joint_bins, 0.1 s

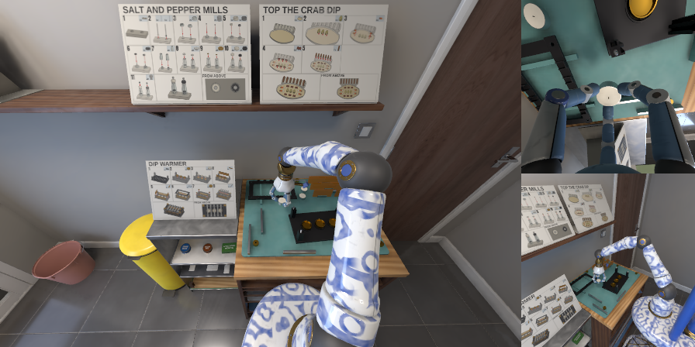R joints 21 40 36 92 -27 57 -115, 566 38 126, 1 0 -100, -75 66 -1, 32, tips 0 -23 146, 21 12 145, -21 12 146. Torso joints 582. Base. Camera 25 150 756, 76 -1 -65, -2 -100 0

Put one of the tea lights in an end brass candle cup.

139 120 130 137 132 127 122 31 128 128 128 128 128 128 128 128 128 128 128 128 128
